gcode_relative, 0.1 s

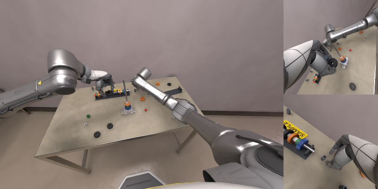R 795 -93 808, -1 9 -100, 100 10 0, 16, tips 15 28 134, 16 74 135, 7 47 80, -11 44 71. L 540 87 1031, -6 -7 -100, -74 67 0, 21, tips 14 -25 134, 16 -75 136, 7 -49 68, -11 -47 60. Base. Camera 135 -14 1402, 68 -13 -72, -19 -98 0

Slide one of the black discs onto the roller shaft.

T1 G91 G1 X0.0 Y0.0 Z0.0 A0.0 B0.0 C0.0 S15.0
T2 G91 G1 X18.1 Y-10.6 Z9.5 A0.0 B0.0 C0.0 S5.4
